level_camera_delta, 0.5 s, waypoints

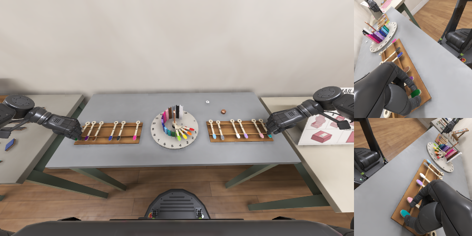R 466 489 310, 0 100 0, -100 0 -9, 8, tips 15 30 124, 15 64 125, 6 43 74, -10 40 66, -21 39 60. L -490 508 291, 0 100 0, -100 0 5, 3, tips 15 -33 124, 16 -58 125, 6 -44 67, -10 -40 59, -20 -38 54. Base. Head 0 49. Camera 1388, 0 77 63, 100 0 0

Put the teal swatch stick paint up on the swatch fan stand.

R500500500500500500501t500500500i500500500m500500500r500500500l501500499 L545387499500500500497t501488496i502510496m500500500r500500500l500499500 B500500500 E500499
